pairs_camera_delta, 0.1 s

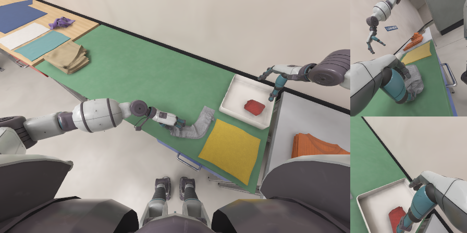R 482 -155 628, 0 45 89, -1 -89 45, 119, tips 21 -14 152, 30 128 154, 6 130 155. L -2 69 727, 34 46 82, -94 7 35, 44, tips 23 -31 152, 30 -92 154, 6 -100 154. Base. Head 0 63. Camera 1514, 0 -45 -89

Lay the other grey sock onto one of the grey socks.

R: position x=+0 y=+0 z=+0 thumb thumb_x=+0 thumb_y=+1 thumb_z=+0 index index_x=+0 index_y=+0 index_z=+0 middle middle_x=+0 middle_y=+0 middle_z=+0 | L: position x=+3 y=+1 z=+1 rotation rx=+0.0 ry=+0.0 rz=-0.1 grip=+13 thumb thumb_x=-1 thumb_y=+14 thumb_z=+1 index index_x=+0 index_y=-6 index_z=+0 middle middle_x=+0 middle_y=+1 middle_z=+1 | base forward=+0 left=+0 turn_left=+0.0
